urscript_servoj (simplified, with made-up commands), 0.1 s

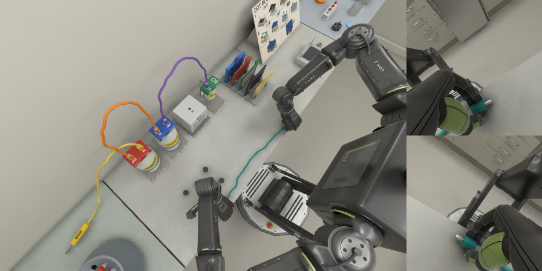R joints 94 38 -124 112 -68 76 66, 290 -196 816, 6 -10 -99, -100 1 -6, 16, tips 15 31 124, 24 61 126, 7 62 125, -10 41 66, -21 39 60. L joints 83 65 -109 109 -81 94 44, 295 350 815, 6 8 -99, 100 -2 6, 15, tips 15 -32 124, 24 -61 125, 6 -62 124, -10 -40 66, -21 -39 60. Torso joints 400. Base. Camera 356 352 1670, 24 -25 -94, -76 -65 -2
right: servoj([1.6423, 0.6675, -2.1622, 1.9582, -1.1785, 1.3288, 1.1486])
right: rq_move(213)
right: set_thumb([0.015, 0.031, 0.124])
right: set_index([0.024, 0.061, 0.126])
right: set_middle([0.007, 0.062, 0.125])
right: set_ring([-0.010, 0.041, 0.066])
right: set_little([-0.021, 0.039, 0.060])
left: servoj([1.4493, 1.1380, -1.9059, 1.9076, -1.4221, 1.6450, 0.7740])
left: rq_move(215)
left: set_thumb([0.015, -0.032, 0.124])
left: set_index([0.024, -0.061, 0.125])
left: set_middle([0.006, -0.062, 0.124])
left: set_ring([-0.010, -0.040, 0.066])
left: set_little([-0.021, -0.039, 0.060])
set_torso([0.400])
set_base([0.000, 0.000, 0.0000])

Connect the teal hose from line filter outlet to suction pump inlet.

right: servoj([1.6407, 0.6670, -2.1646, 1.9587, -1.1842, 1.3247, 1.1520])
right: rq_move(255)
right: set_thumb([0.018, 0.059, 0.113])
right: set_index([0.022, 0.048, 0.121])
right: set_middle([0.006, 0.050, 0.120])
right: set_ring([-0.010, 0.041, 0.063])
right: set_little([-0.020, 0.039, 0.057])
left: servoj([1.4488, 1.1388, -1.9061, 1.9086, -1.4247, 1.6435, 0.7758])
left: rq_move(255)
left: set_thumb([0.018, -0.060, 0.113])
left: set_index([0.022, -0.048, 0.120])
left: set_middle([0.005, -0.050, 0.119])
left: set_ring([-0.010, -0.040, 0.063])
left: set_little([-0.021, -0.039, 0.057])
